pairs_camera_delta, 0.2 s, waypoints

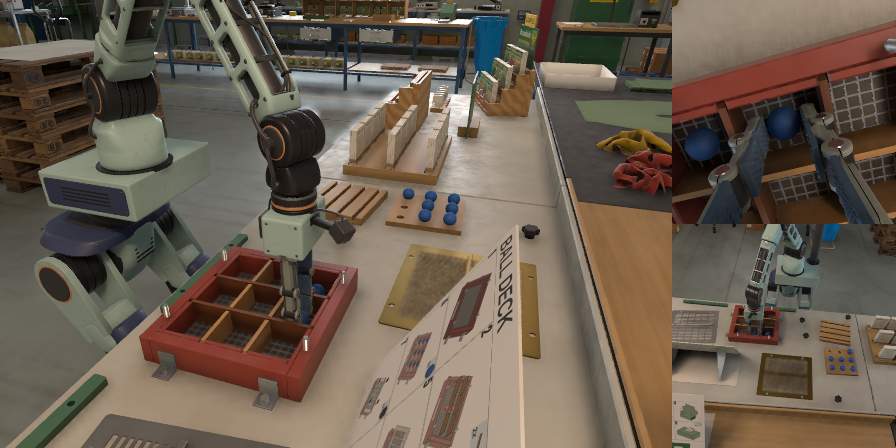R -58 136 735, 0 89 47, -32 44 -84, 32. Base. Camera 500, 0 -89 -46

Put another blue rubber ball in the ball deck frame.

position x=+0 y=-7 z=-4
